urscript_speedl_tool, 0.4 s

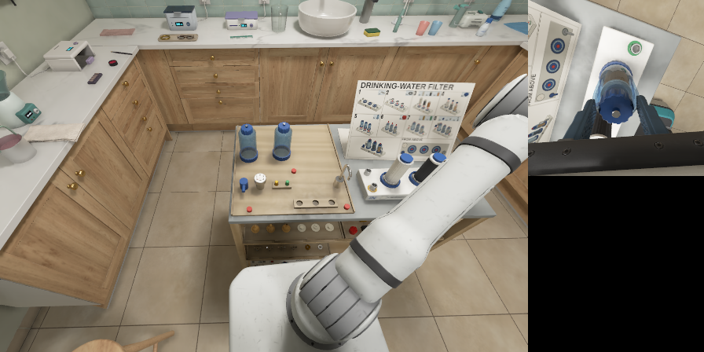R 676 508 490, 0 100 0, 42 0 -91, 53. Base. Camera 703, 0 80 61, 100 0 0

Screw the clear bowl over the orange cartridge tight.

speedl(in_tool([0.000, 0.000, 0.000, 0.00, 0.00, -0.01]), a=5)
rq_move(179)
set_base([0.000, 0.000, 0.000])
